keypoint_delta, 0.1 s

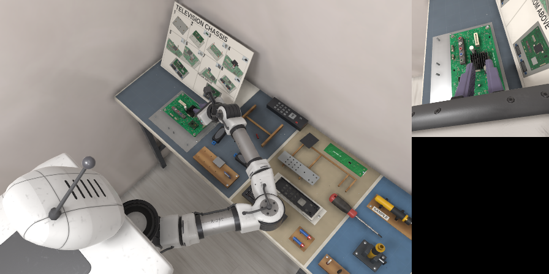R -149 1203 801, -54 64 55, 71 0 70, 20. Base. Camera 1282, -9 87 49, 99 10 0

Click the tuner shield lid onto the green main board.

R516485455490499490511499511
